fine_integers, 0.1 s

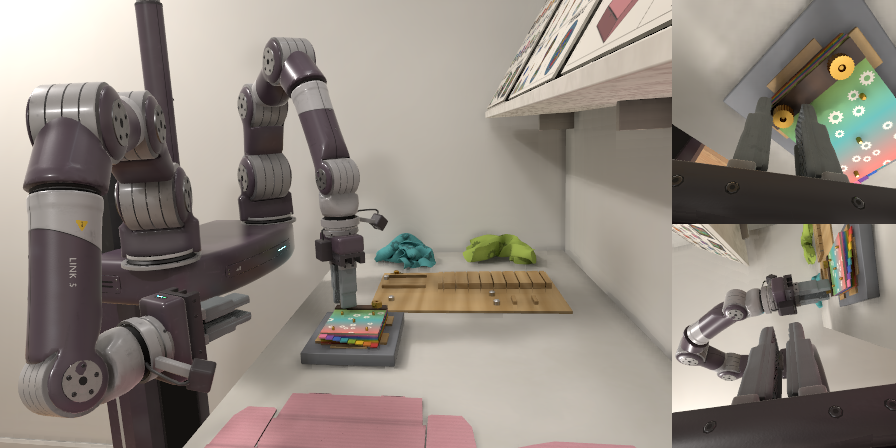R 290 -334 147, 26 97 2, 0 2 -100, 12. L 317 -15 63, -1 1 -100, 69 -73 -1, 24. Base. Camera 658 -898 356, -36 92 -16, 93 36 -6
29033,-33420,14725,-15444,2032,-2043,1158,31711,-1525,6282,-29117,-11581,47,2398,0,0,0

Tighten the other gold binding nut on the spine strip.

29019,-33423,14729,-15445,2031,-2044,1158,31696,-1560,6205,-25379,-18383,63,2398,-4,5,-5
